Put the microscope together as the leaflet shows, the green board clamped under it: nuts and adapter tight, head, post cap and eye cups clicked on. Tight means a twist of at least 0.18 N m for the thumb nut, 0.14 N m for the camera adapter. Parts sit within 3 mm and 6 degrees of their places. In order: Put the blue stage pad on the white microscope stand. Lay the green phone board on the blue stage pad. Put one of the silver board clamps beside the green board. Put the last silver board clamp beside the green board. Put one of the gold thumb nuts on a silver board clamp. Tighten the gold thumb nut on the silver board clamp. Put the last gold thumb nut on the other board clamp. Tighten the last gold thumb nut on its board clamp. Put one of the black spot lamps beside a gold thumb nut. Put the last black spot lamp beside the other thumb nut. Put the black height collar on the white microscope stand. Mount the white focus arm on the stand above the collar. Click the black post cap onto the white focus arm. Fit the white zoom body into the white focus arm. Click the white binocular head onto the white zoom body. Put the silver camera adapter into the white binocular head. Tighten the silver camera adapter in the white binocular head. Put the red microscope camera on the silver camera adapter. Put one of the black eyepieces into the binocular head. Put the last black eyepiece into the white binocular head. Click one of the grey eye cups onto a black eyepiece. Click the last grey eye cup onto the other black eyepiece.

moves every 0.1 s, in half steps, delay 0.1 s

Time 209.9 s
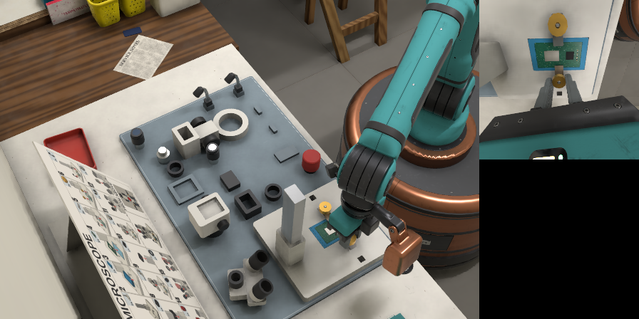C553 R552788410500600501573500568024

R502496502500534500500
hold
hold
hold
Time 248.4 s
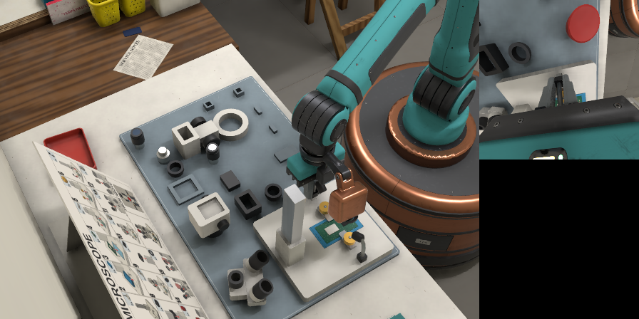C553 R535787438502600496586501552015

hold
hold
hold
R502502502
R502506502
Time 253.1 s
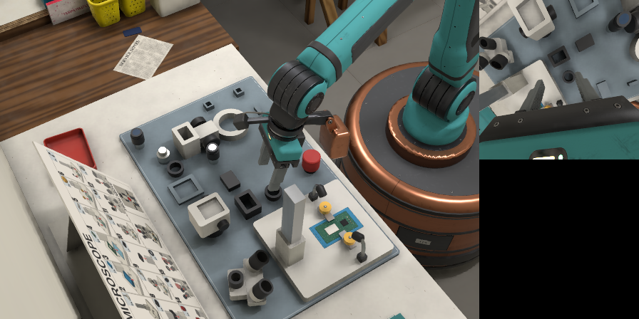C553 R510771437479597487469506595060

R478522499505466511500
R482536498503478508500
R488544498501488504505
R494550499
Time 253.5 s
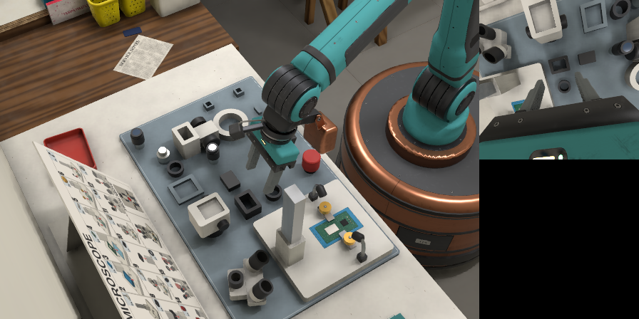C553 R506775437475596485449500586060

R494552499
R494546499500500502497
R496536499
R498520500
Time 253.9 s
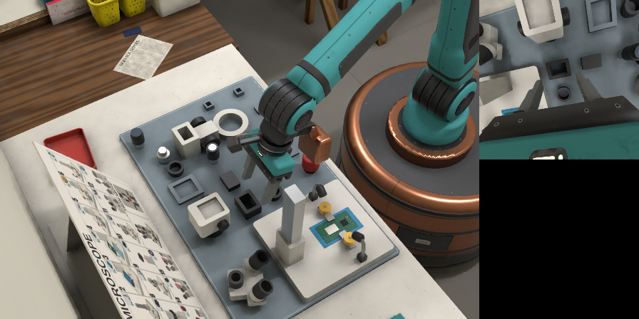C553 R504784437475596484448500585062

hold
hold
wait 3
R502506502500500498500
R502514502500500498503
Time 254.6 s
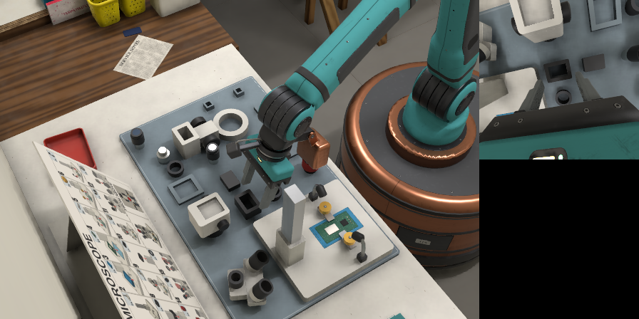C553 R504787436474595485448500585062

R502522500501502496500
R500522500502502498495
R502520500502500498500
R502516502502500498500
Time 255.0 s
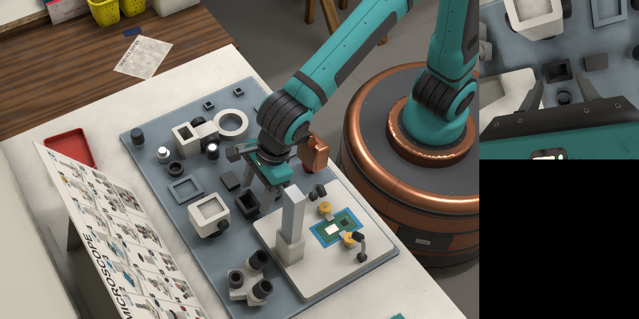C553 R504790436476596485449500586060

R502510502
hold
hold
hold
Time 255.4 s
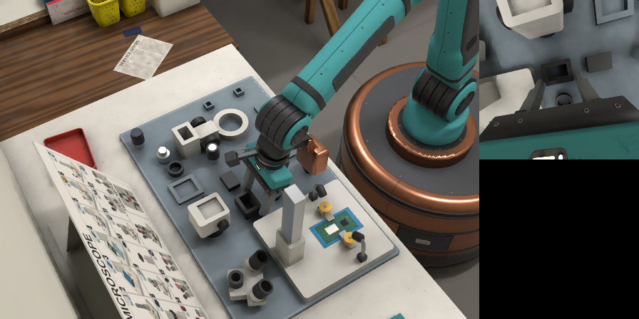C553 R504793436477596486449500586060

R500496502500500500460
R500498502500500500460
R500498502500500500460
R502498502498500500490
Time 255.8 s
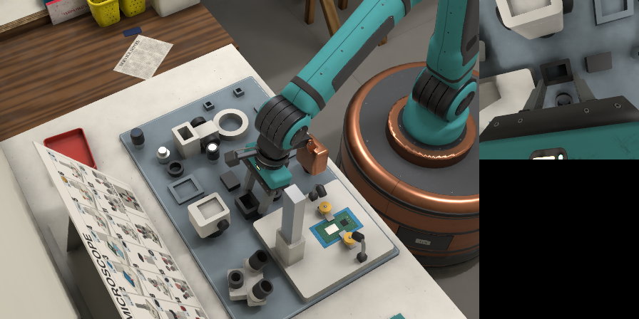C553 R504793436477596486449500586051

R502498502500500500490
R502498502500500500490
hold
R500498500
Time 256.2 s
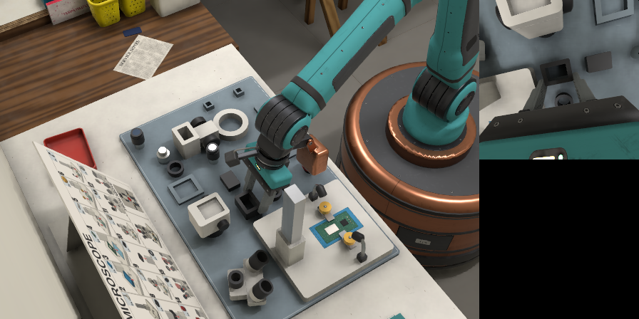C553 R504793436477596486449500586051

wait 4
R500484502
R498470502
R498454502
R500448502
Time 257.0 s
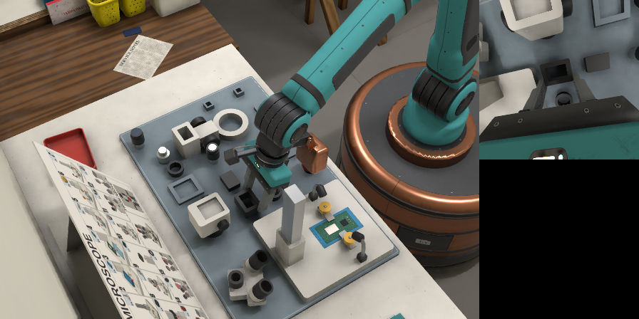C553 R504790436477596486448500586051

R500444500
R502444500
R504434498
R505424495
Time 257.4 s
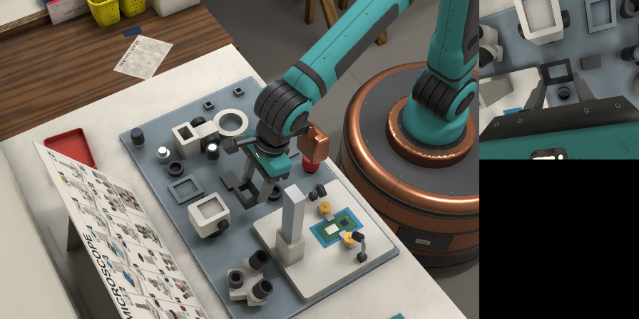C553 R504781436477596486449500586051

R509410495
R511400493
R511394493
R509394491
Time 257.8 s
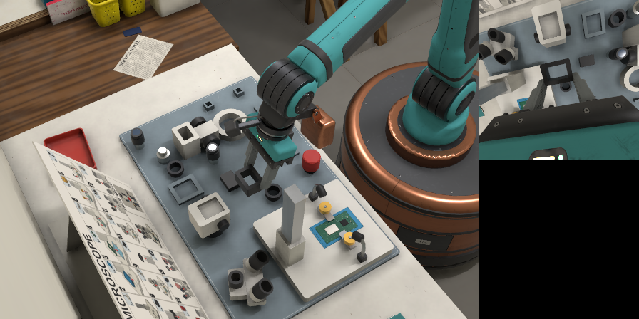C553 R505766435477596486448500586051

R507394491
R507394491
R507392491
R509392489
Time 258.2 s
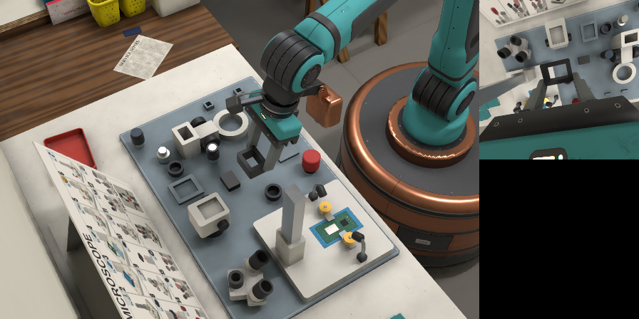C553 R506747433477596486448500586051

R516400480
R524412467
R532436452
R537458443
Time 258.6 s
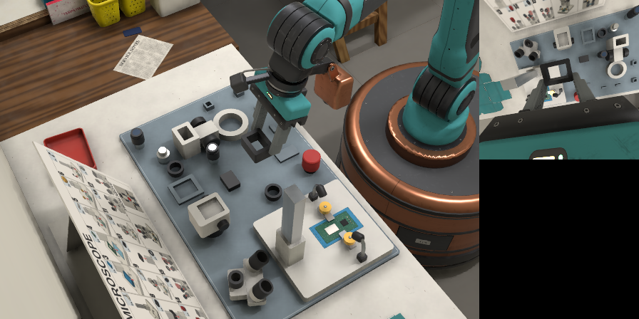C553 R509730429477596486449500586051

R539480443
R536492451
R530498464
R521498475
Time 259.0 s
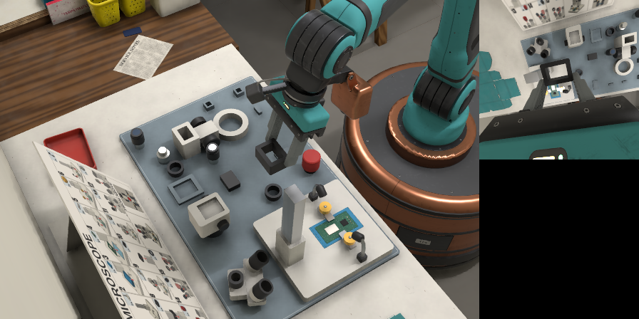C553 R516727419477596487449500586051

R512498486
hold
hold
hold
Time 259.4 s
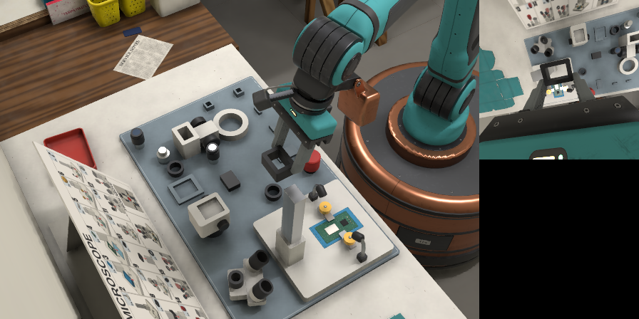C553 R518727416477596486449500586051

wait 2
R507498495
R514498486
R523500473
R528502464
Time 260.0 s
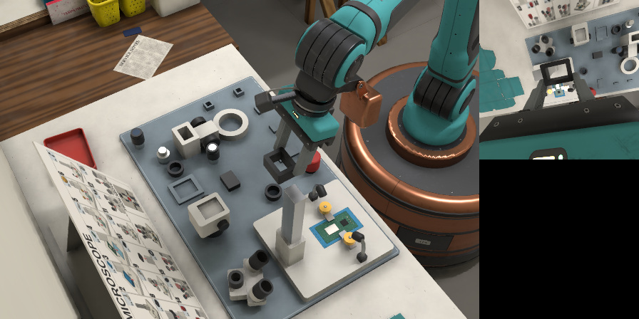C553 R519727414477596486449500586051

R531502460
R529502462
R523506473
R514514484
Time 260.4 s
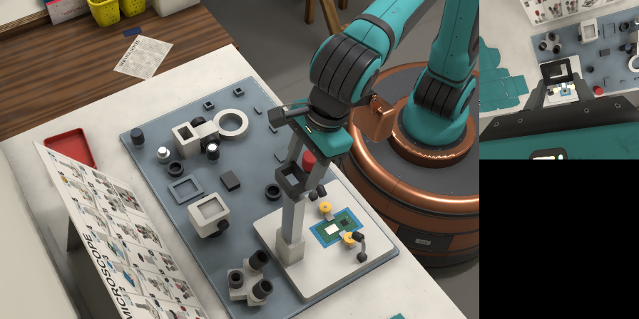C553 R524728407477596486449500586051

R505518495
R502518500
hold
hold
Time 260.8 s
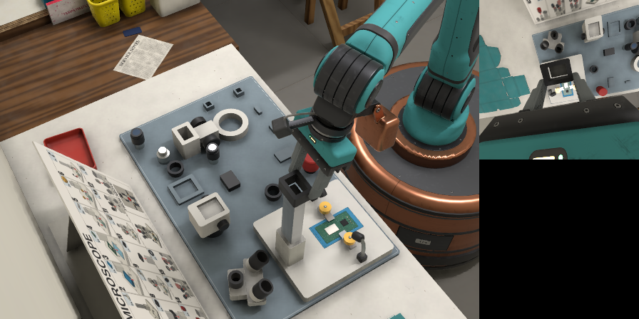C553 R525732406477596486449500586051

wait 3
R499498504
R499500504500498502500
hold
R501498504
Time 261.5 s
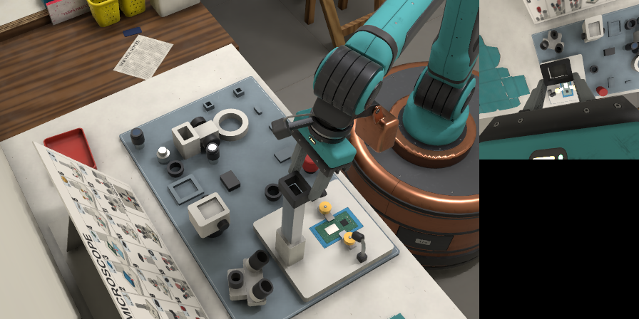C553 R525732406477596486448500586051

hold
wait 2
R500500502
R501504504
hold
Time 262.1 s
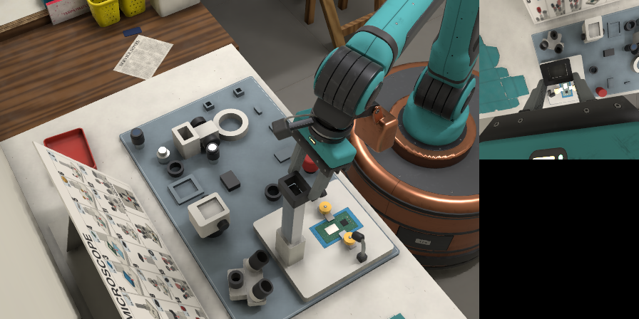C553 R525733406476596486448499585051

hold
hold
hold
R500504502
R500510502
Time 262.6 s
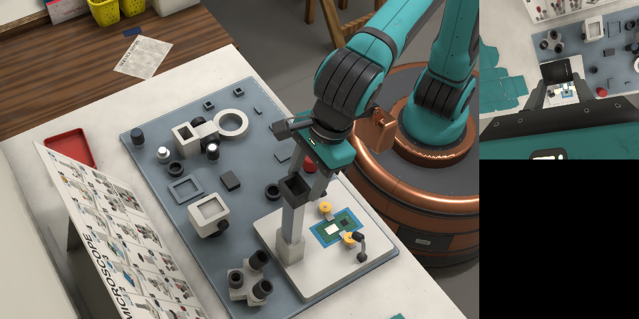C553 R525733406476596486448499585051

R500516502
R500516502
R498518502
R499522504
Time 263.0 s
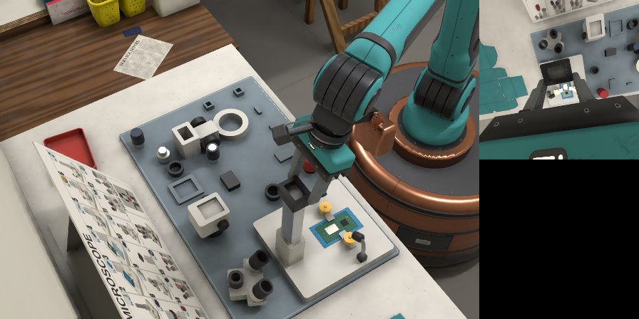C553 R525736406477596486448499585051

R499528504
R500532502
R500534502
R502532502500502500500
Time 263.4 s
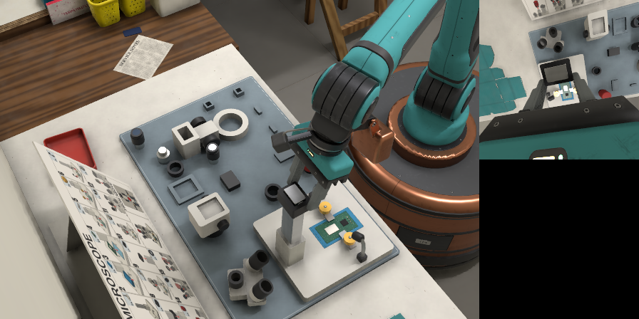C553 R525742406477596486448500585051

R502534504
R502532504
R502528504
R502524504
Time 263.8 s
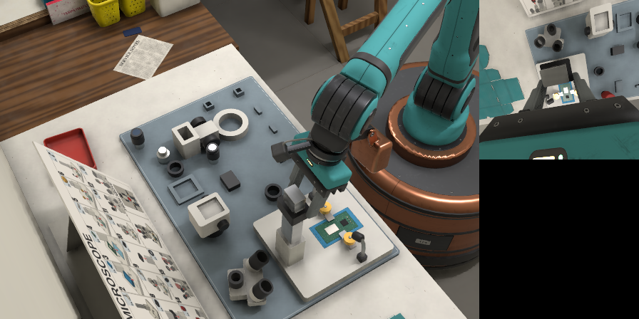C553 R525748406477596486448500586051

R502514504
hold
hold
hold
R502508502
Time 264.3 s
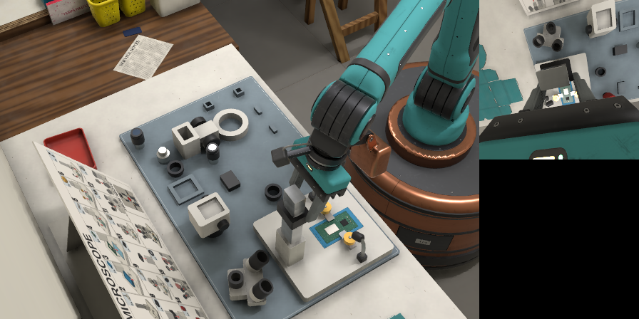C553 R525751406476596486448500586051

R502520502
R500530502
R500532502
R500532502
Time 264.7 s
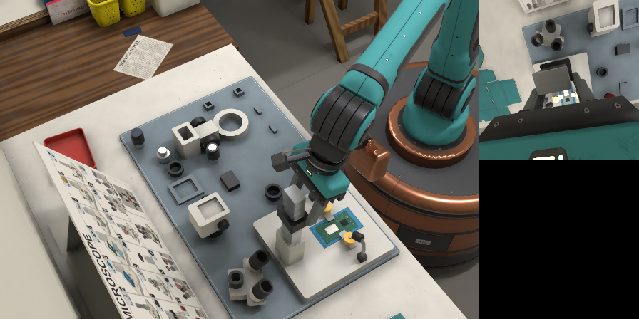C553 R525755406476596486448499586051

R498534502
R500532502
R500530502
R500530502
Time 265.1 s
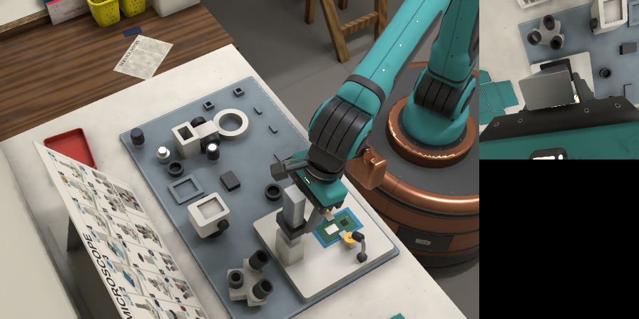C553 R525761406477596486448500586051

R500528502
R500522502
R498516502
R498514502
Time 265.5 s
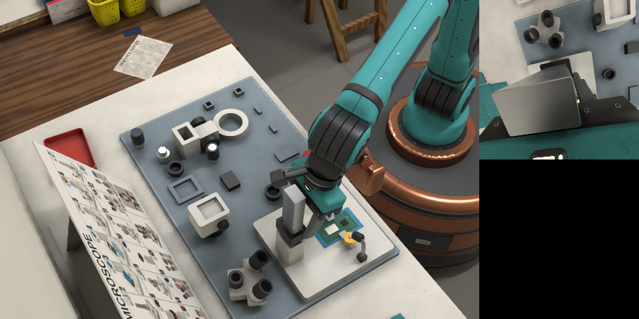C553 R525766406477596486448500586051

R498512502
hold
R498502500
hold
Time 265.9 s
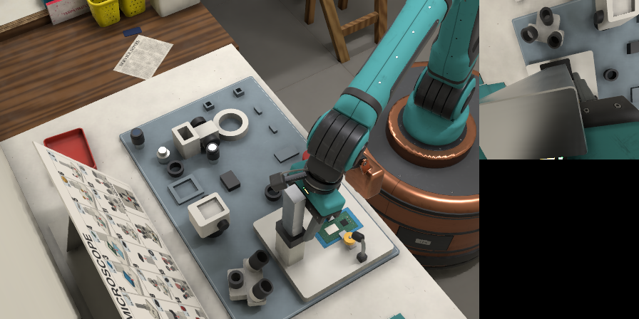C553 R525768406477596487448500586051

hold
R498498502
R498500502
hold
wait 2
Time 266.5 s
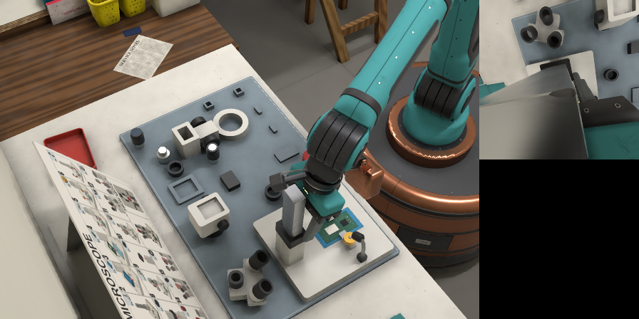C553 R525769406477596486448500586051

R498496502500500500514
R498496502500500500513
hold
hold
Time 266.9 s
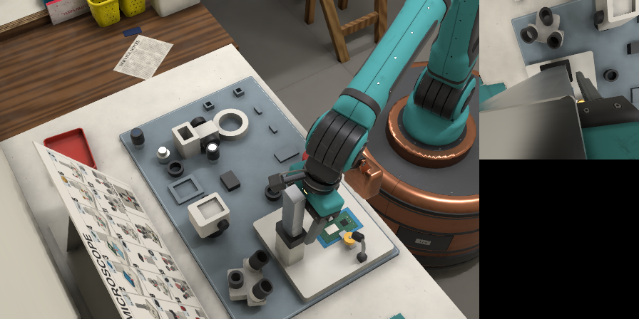C553 R524769406477596487448500586064

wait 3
R509488505
R517478510
R528466517
R529460524
R521456538500506498500
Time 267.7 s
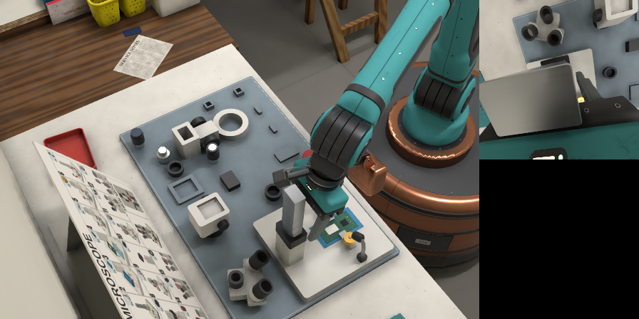C553 R527766407477596487448500586064

R505454552499512494500
R485456569499520490500
R468460583498528486500
R451464591500532486500
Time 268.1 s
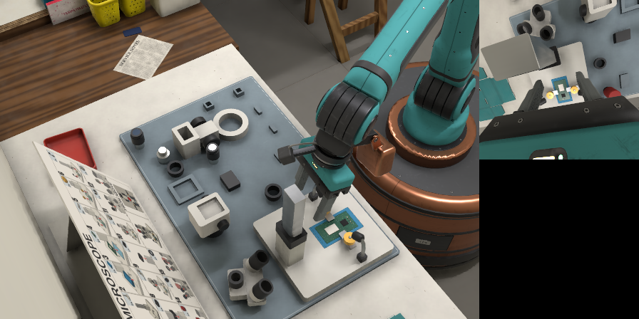C553 R529759415479597487454501589064

R443464592500536484500
R439472588500538486500
R440482582500542486503
R441494574501542490500
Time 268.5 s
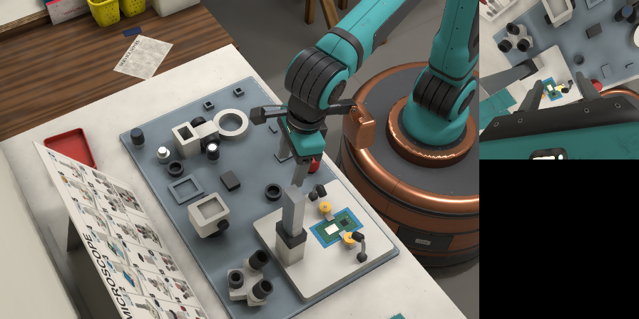C553 R519753430486599491473505596064

R440502564501544492494
R439510556499544494500
R438514552499544494500
R440516552499544494500
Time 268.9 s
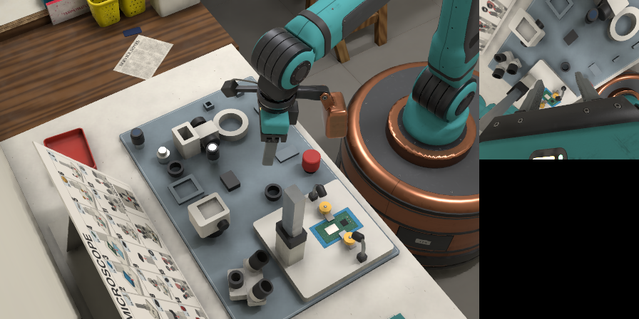C553 R508753442490599494500506600061

R440516552499544494500
R438514552499544494500
R438512554499544494503
R438514554499544494500
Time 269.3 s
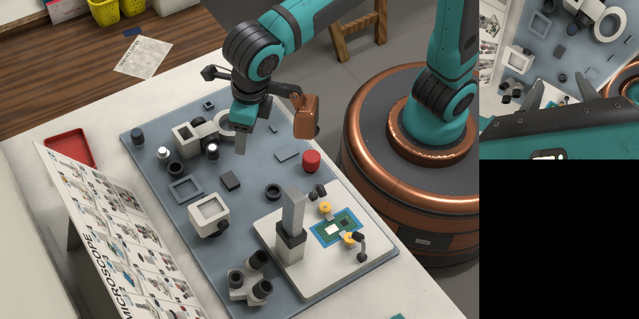C553 R497756451493600495527506596061

R438516554501544494494
R438516552501544496500
R440512550501542496500
R438512550501544496500
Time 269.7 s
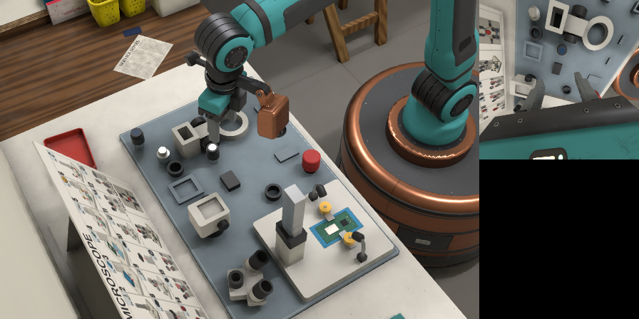C553 R486759460496600497552505585058

R436512555501544496500
R436512555501544496500
R438514552502542498503
R447526545502536498500
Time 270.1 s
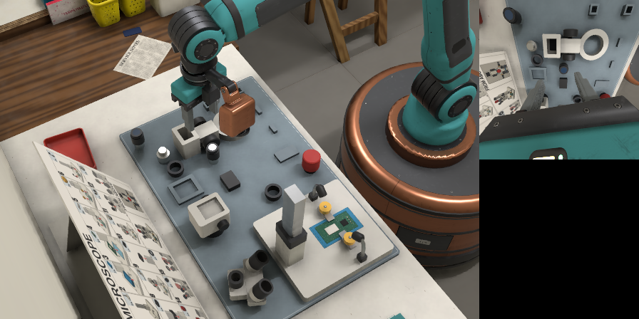C553 R474762469498600499573502568058

R454540536504530498495
R471550522502518498500
R485552512502510500500
R498552502
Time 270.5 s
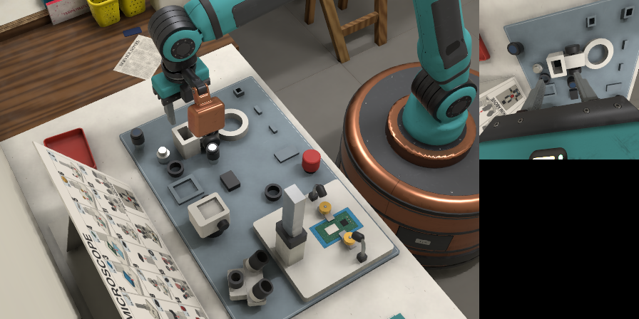C553 R466768476500600500585500553056

R502548498
R501542496
R501532496
R502518500
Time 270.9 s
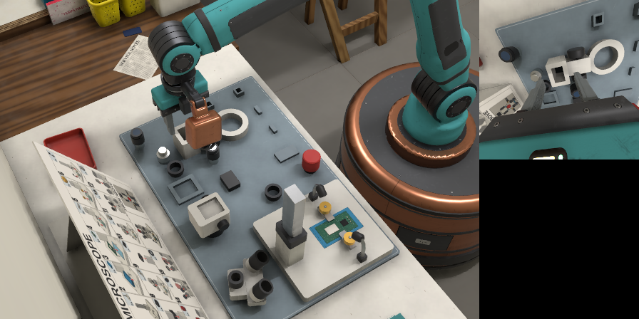C553 R465777476500600501586500552056

hold
R502498500
hold
hold
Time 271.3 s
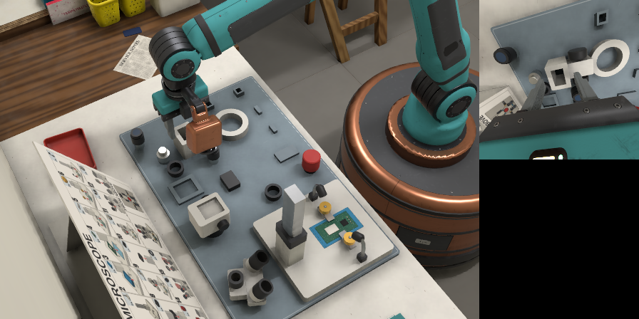C553 R465780475500600501586500552056

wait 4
R502506500500500500503
R502514500500500500497
R500522502
R501522504
